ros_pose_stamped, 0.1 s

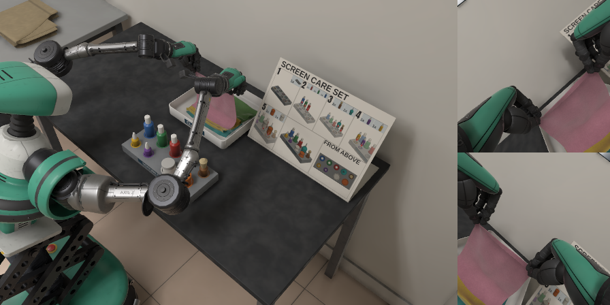R 707 -332 177, 34 7 -94, 93 15 34, 0, tips 14 43 125, 22 49 125, 4 52 126, -13 47 122, -27 49 110. L 723 -160 176, 32 -11 -94, -91 24 -34, 0, tips 14 -41 125, 23 -51 126, 3 -50 125, -13 -47 122, -27 -49 109. Base. Camera -169 -1016 1124, 52 41 -75, 63 -78 1
right_pose: {position: {x: 0.7069, y: -0.3315, z: 0.1766}, orientation: {x: 0.639, y: 0.749, z: 0.137, w: 0.108}}
right_gripper: {position: 0.0000}
right_thumb: {thumb_x: 0.0137, thumb_y: 0.0431, thumb_z: 0.1247}
right_index: {index_x: 0.0221, index_y: 0.0488, index_z: 0.1252}
right_middle: {middle_x: 0.0037, middle_y: 0.0516, middle_z: 0.1261}
right_ring: {ring_x: -0.0127, ring_y: 0.0472, ring_z: 0.1218}
right_little: {little_x: -0.0271, little_y: 0.0487, little_z: 0.1095}
left_pose: {position: {x: 0.7233, y: -0.1602, z: 0.1760}, orientation: {x: -0.599, y: 0.782, z: -0.145, w: 0.096}}
left_gripper: {position: 0.0000}
left_thumb: {thumb_x: 0.0141, thumb_y: -0.0408, thumb_z: 0.1249}
left_index: {index_x: 0.0227, index_y: -0.0507, index_z: 0.1258}
left_middle: {middle_x: 0.0034, middle_y: -0.0500, middle_z: 0.1253}
left_ring: {ring_x: -0.0129, ring_y: -0.0465, ring_z: 0.1221}
left_little: {little_x: -0.0272, little_y: -0.0485, little_z: 0.1095}
base: {forward: 0.0000, left: 0.0000, turn_left: 0.000}

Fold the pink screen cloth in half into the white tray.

right_pose: {position: {x: 0.7102, y: -0.3320, z: 0.1720}, orientation: {x: 0.639, y: 0.749, z: 0.138, w: 0.109}}
right_thumb: {thumb_x: 0.0157, thumb_y: 0.0539, thumb_z: 0.1209}
right_index: {index_x: 0.0209, index_y: 0.0437, index_z: 0.1231}
right_middle: {middle_x: 0.0042, middle_y: 0.0474, middle_z: 0.1241}
left_pose: {position: {x: 0.7281, y: -0.1609, z: 0.1715}, orientation: {x: -0.598, y: 0.781, z: -0.149, w: 0.101}}
left_gripper: {position: 0.0005}
left_thumb: {thumb_x: 0.0157, thumb_y: -0.0537, thumb_z: 0.1205}
left_index: {index_x: 0.0203, index_y: -0.0423, index_z: 0.1226}
left_middle: {middle_x: 0.0039, middle_y: -0.0464, middle_z: 0.1236}
left_ring: {ring_x: -0.0128, ring_y: -0.0472, ring_z: 0.1221}
left_little: {little_x: -0.0272, little_y: -0.0494, little_z: 0.1095}
base: {forward: 0.0000, left: 0.0001, turn_left: 0.000}
